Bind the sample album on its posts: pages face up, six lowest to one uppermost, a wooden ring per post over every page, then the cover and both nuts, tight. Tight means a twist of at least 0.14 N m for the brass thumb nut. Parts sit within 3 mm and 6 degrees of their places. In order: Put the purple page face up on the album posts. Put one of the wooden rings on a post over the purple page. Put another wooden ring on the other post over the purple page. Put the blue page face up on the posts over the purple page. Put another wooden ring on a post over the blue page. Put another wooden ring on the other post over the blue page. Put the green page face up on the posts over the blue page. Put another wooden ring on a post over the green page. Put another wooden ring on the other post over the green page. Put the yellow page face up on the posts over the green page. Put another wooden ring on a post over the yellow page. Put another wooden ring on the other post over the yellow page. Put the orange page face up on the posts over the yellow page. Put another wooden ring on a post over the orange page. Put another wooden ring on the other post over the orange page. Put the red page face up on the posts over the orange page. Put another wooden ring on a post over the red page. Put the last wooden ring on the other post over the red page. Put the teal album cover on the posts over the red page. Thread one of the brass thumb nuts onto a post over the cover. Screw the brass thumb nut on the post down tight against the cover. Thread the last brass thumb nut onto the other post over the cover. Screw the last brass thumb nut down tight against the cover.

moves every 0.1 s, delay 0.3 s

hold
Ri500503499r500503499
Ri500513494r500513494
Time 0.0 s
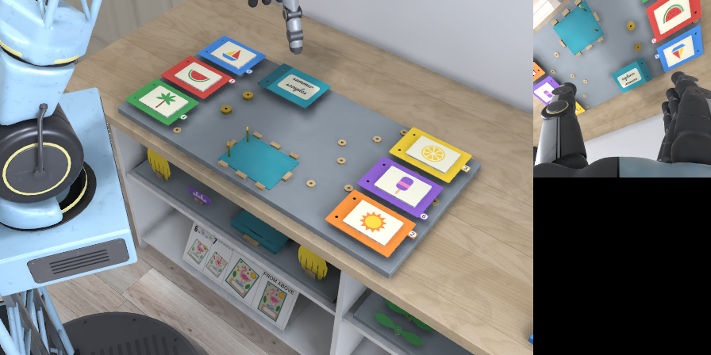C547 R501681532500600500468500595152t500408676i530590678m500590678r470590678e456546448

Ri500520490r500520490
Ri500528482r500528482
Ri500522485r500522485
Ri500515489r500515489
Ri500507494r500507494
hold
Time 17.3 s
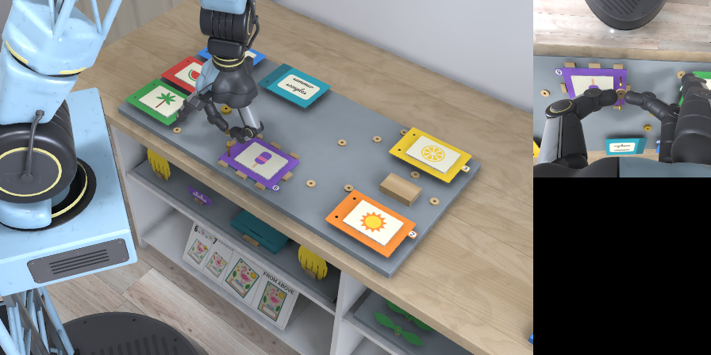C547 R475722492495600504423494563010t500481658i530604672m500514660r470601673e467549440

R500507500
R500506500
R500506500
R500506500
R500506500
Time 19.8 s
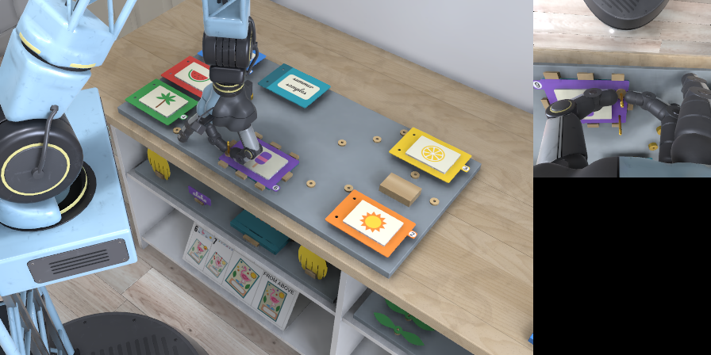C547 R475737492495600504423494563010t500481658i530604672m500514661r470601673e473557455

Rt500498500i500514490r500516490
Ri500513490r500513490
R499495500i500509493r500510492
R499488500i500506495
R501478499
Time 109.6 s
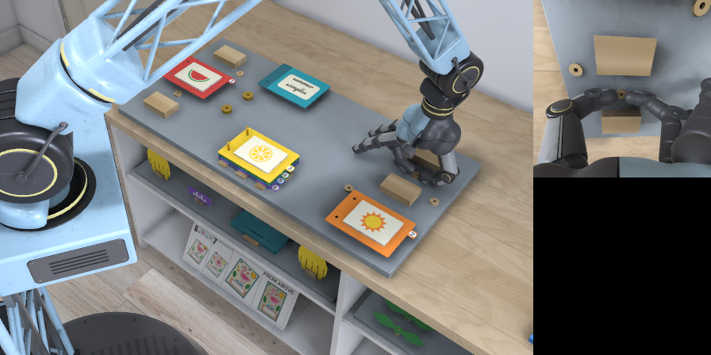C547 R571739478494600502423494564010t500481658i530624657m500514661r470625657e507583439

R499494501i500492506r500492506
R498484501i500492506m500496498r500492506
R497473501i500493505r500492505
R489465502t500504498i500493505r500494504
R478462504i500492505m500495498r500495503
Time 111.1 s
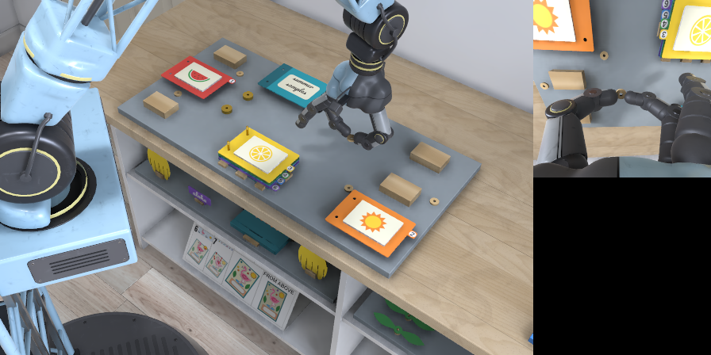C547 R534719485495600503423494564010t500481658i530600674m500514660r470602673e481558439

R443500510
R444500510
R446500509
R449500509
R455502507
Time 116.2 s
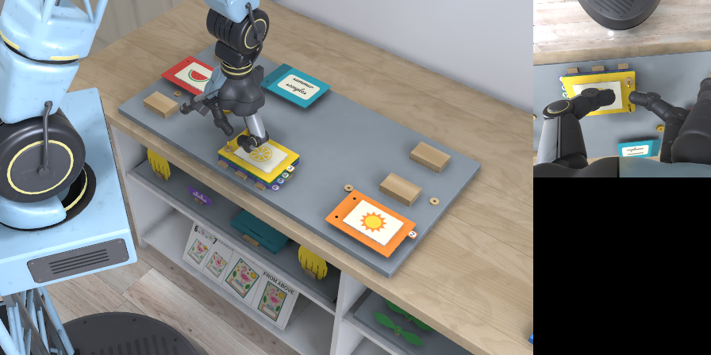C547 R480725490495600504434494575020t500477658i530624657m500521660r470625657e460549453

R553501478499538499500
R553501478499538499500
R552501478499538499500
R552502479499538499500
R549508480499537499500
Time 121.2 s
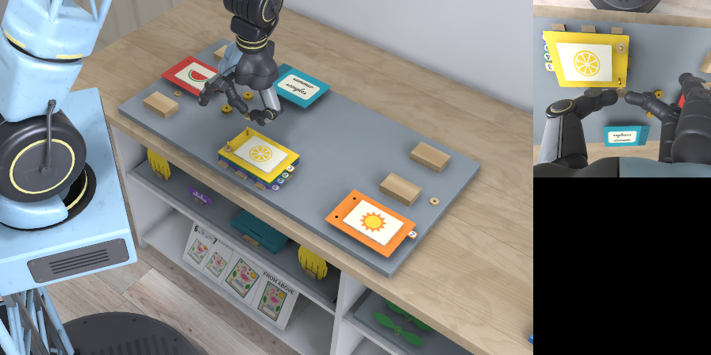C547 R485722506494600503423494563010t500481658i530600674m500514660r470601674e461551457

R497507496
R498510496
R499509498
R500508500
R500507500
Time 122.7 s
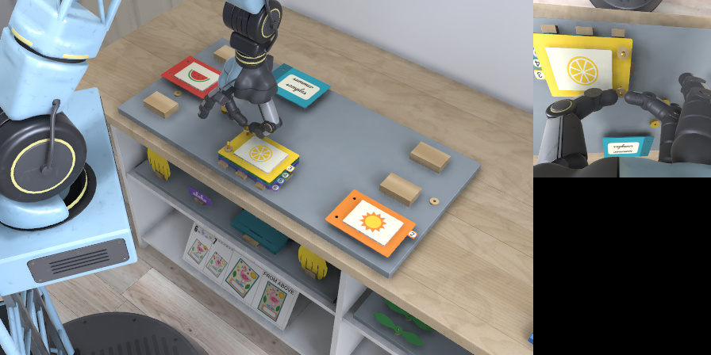C547 R484730504494600503423494563010t500481658i530600674m500514660r470600674e465555461

R500509500
R500503499t500504497m500496498
hold
hold
Rt500503499m500496499
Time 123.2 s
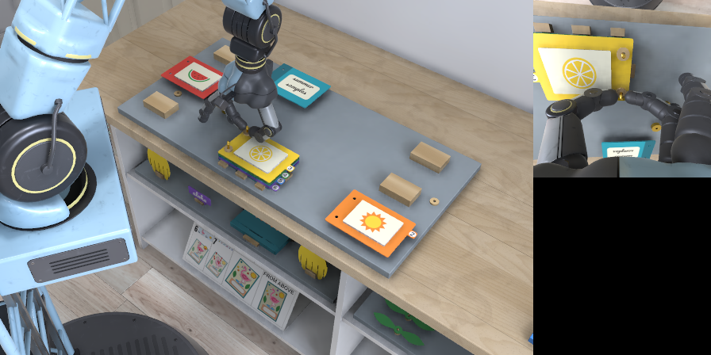C547 R484733505494600502423494563010t500481658i530600674m500514660r470600674e467557463

R500499500t500501500m500498499
Rt500499501m500500499
Rt500499500m500501499
Rt500498500
Rt500497500i500504498m500504500r500504498
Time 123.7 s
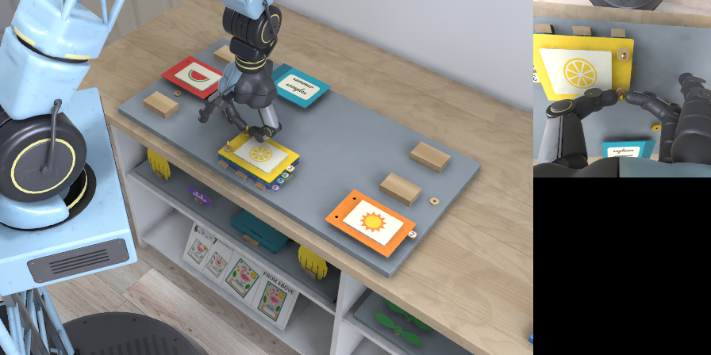C547 R484733504494600503423494563010t500482658i530600674m500515661r470600674e467557463

R500499500t500495500i500514492m500505500r500514492
R500494500t500497500i500516490r500516490
R500487500t500501500i500516489m500501500r500515490
R506482494500505500500t500498500i500512491m500503500r500510492
R514480486500511500500t500495500i500508493m500506500r500508493
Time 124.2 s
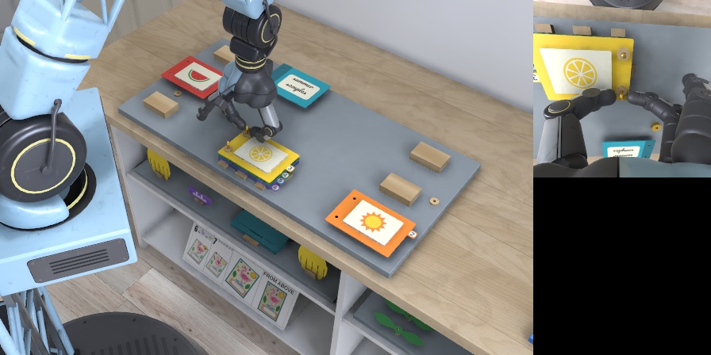C547 R484733504494600503423494563017t500478658i530608669m500519660r470609669e467557463

R525485474500519500500t500491500i500505496m500509500r500506495
R534491464500526500500t500489500m500511500
R539497458499530500500t500488502i500505496m500511502
R541499457499531500500t500487508i500503497m500512508
R541499457499531499500t500489510m500510510e508501487
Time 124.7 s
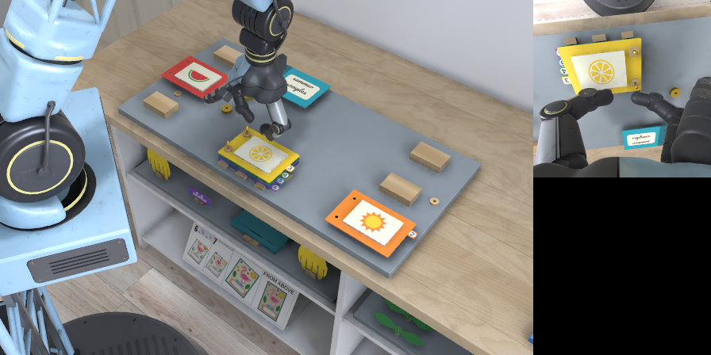C547 R491724497495600504436494577030t500473658i530621660m500526660r470624658e464552455

R541499456499531499500m500507508e508502488
R540500456499530499500e509503489
R540500456499530499500
R541500456499530499500t500497502
R541500457499530499500t500499500
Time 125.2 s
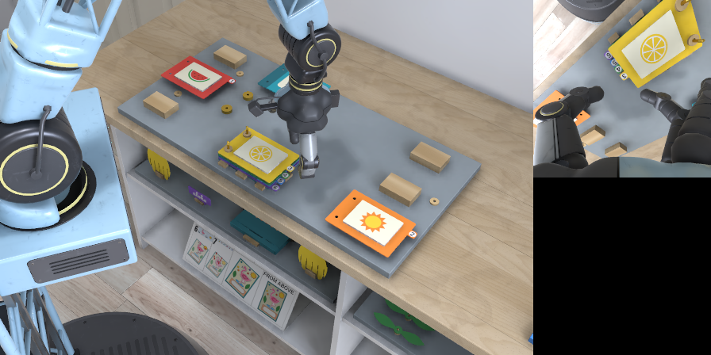C547 R513724475498600505487495599061t500457667i530625657m500542670r470625657e469551446

R539501458499529499500t500501499
R536501461499528499500
R531502466499524499500
R527504471499520499500
R518507480499514500500
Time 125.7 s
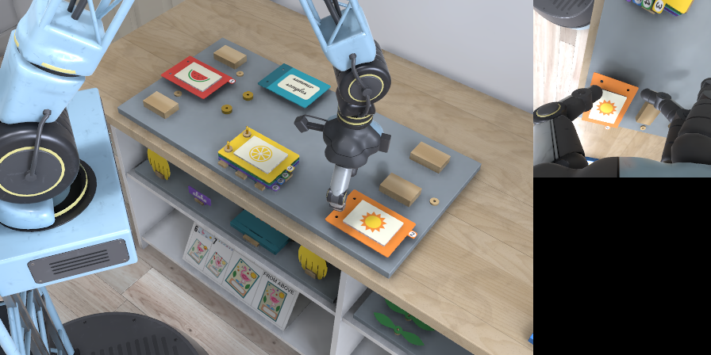C547 R534724454501600504539496592063t500455669i530625657m500542671r470625657e476554440

R511510489500509500500
R504508495
R502504498500501499500
hold
hold
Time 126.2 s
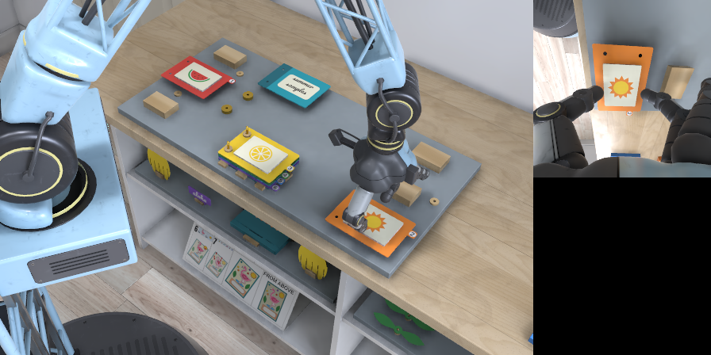C547 R544727443502600504563496577062t500457669i530625657m500542671r470625657e483559438

R500503500
R500507500
R500510500
R501511500t500501497m500498497
R500508500t500501500i500499501m500497500
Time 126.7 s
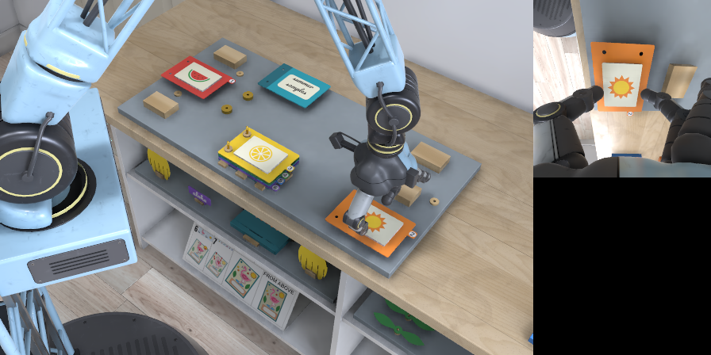C547 R545729443502600503563496577062t500457669i530625657m500542671r470625657e484559438

R500506500t500504499i500495504m500493499r500497502
R500506500t500508499i500493506m500488498r500494505
R500508500t500511498i500493506m500485496r500492506
Rt500506499i500492506m500491498r500492506
R499508501i500492506m500494498r500492506
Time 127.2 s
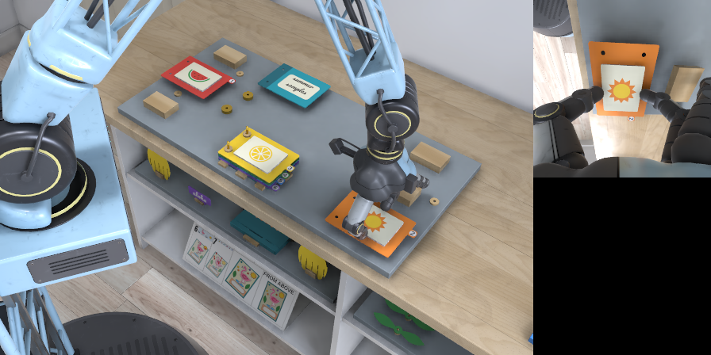C547 R545732443502600503563496577058t500458667i530622659m500539669r470623659e487562438

Rt500503500i500492506m500493498r500492505
Rt500504500i500492505m500491497r500492505
Rt500505499i500492505m500490496r500492505
Rt500506498m500488495r500493504
Rt500507498i500493504m500487495r500492504
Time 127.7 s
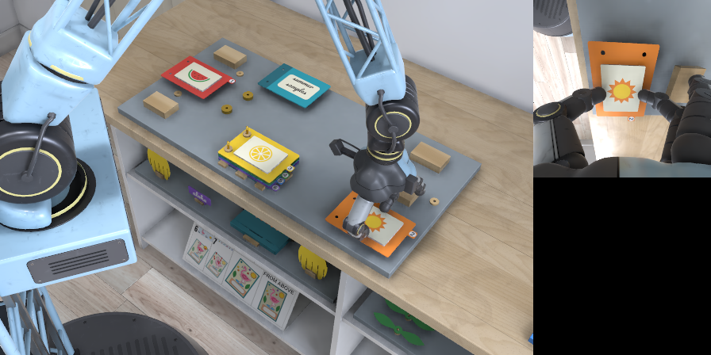C547 R545732443502600503563497577052t500462664i530611668m500537668r470611667e487562439

R500501501i500494503r500492504
R499496501i500494503m500487495r500493504
R498486502t500507498i500495502r500495503e489491503
R496475503500500500500t500508497i500495502e480485505
R488471512
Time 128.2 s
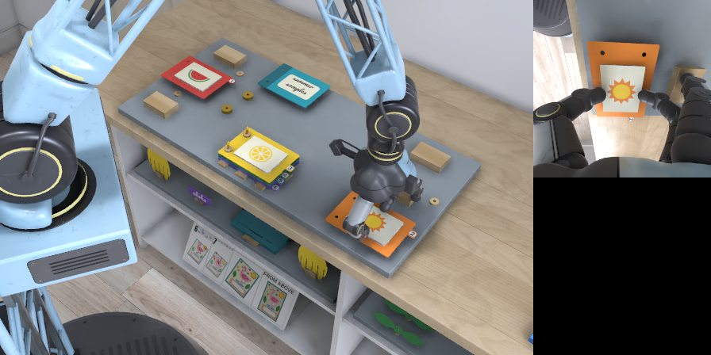C547 R545732443502600503563496577052t500461663i530601674m500536667r470599674e487562439

R478473521499500501500
R468480529
R463488534499500501500
R460495535499500501500
R460498536499500501500
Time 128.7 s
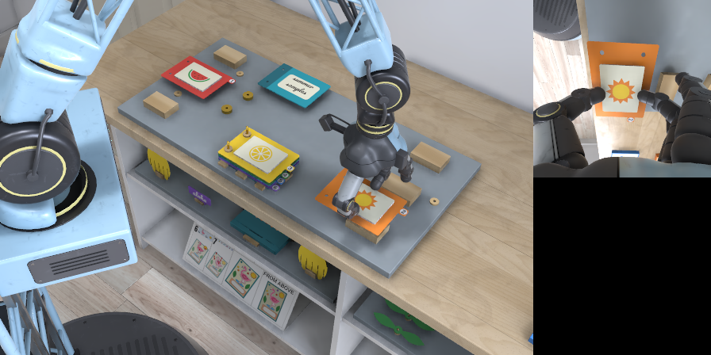C547 R538721449502600503563497578052t500461664i530595676m500536666r470596676e476555441

R459499537499500501500
R459500536499500502500
R461501535499500502500
R462501534
R466502530499500501500
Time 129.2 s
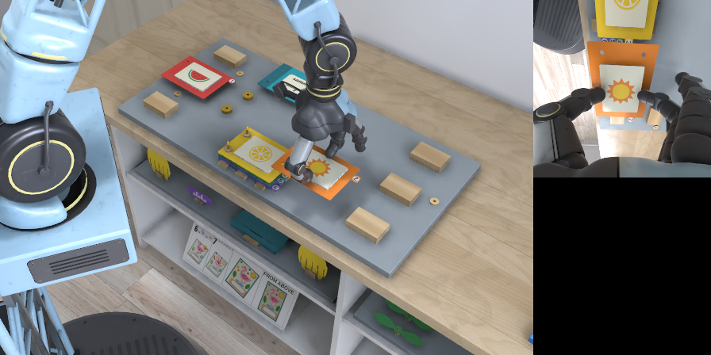C547 R517718466501600501563499577052t500461664i530595676m500536666r470595676e462549450

R471503526e483500517
R478504520e489501515
R483506515500500501500
R489505508
hold
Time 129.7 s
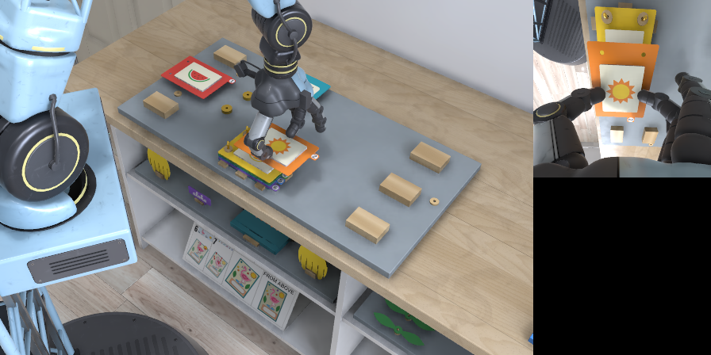C547 R500719482500600499563501577052t500461664i530595676m500536666r470595676e451548459

hold
Rt500509496m500489497r500499500
hold
R498501503
R495501506
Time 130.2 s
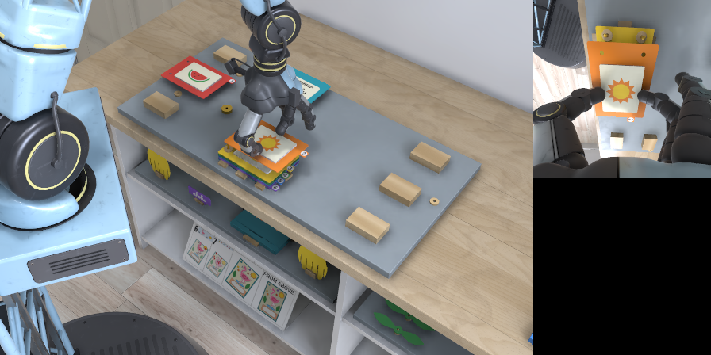C547 R496721485499600499563502577052t500461664i530595676m500536666r470595676e450548462

R492502508
R491503507
R493505505
R496505504
R497506502
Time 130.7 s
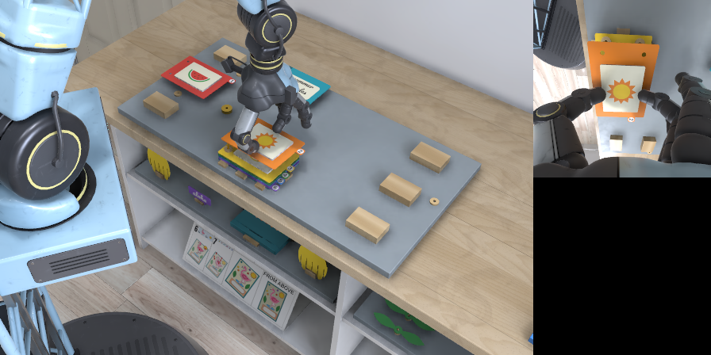C547 R494722487499600499563502577052t500461663i530595676m500536667r470594676e449549463

R498505501
R500506500
R501505500
R500506499
R500506499
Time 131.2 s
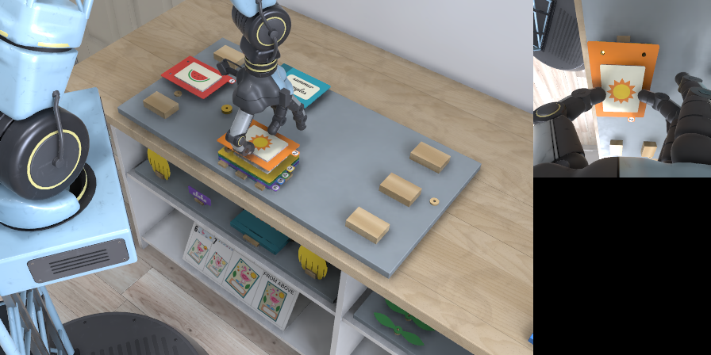C547 R492724488499600499563502577052t500461663i530595676m500536667r470594676e450550466

R500505500
hold
hold
hold
R500504500
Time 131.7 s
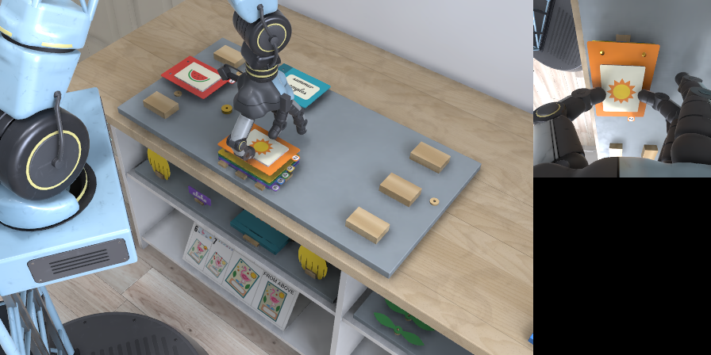C547 R492727488499600499563502577052t500461663i530595676m500536667r470594676e452552467

R500508499
R500509499
R500506500
hold
hold
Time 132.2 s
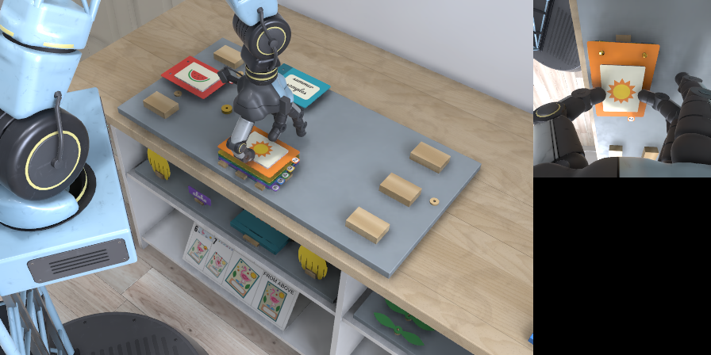C547 R492729488499600499563502577052t500461663i530595676m500536667r470594676e454553468

hold
Rt500504498m500494498
R500499500t500499500m500499500
R500497500t500499501m500501501
R500496500m500501502
Rt500498504i500504498m500503504r500504498
Rt500496506i500515492m500504504r500515492
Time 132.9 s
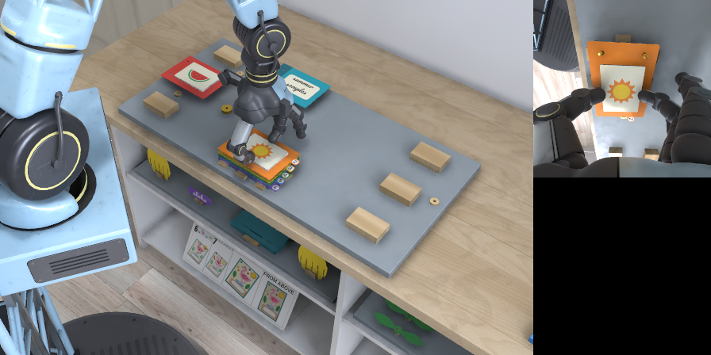C547 R492730488499600499563502577052t500461663i530595676m500536667r470594676e455553469

Rt500496505i500520488r500517491
Ri500519488m500502501r500520487
R500498499t500502497i500517487m500499497r500519487
R502494499t500507491m500496492
R506490498t500512488m500492489
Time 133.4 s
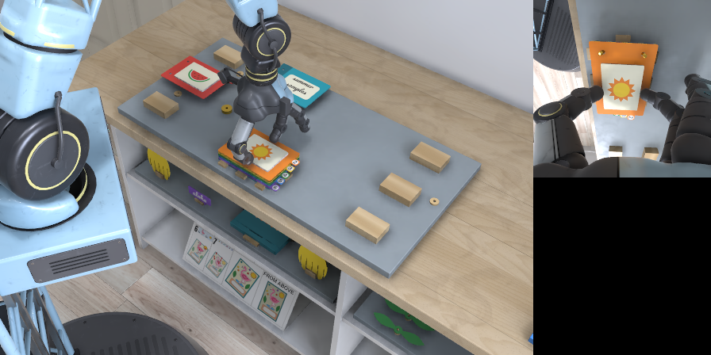C547 R492729488499600499563502577061t500456669i530610667m500541671r470609669e454553468

R517490494500501500500t500510491i500503498m500491492
R528493490500502500500m500490496
R540497485500503500500t500503498m500490499
R548498483501503499500t500502500m500495500
R552500482501504499500t500503501m500495500
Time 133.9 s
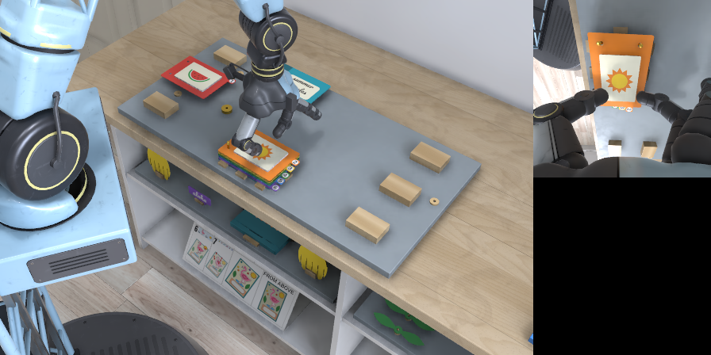C547 R496726487499600499564502577042t500467659i530625656m500532661r470624657e453551466

R553500481501504499500t500503501m500495500
R553500481500504499500t500505501
R553500481501503498500t500505501e524512494
R553500481501503498500m500499500e524513494
R553501481501504499500t500501500
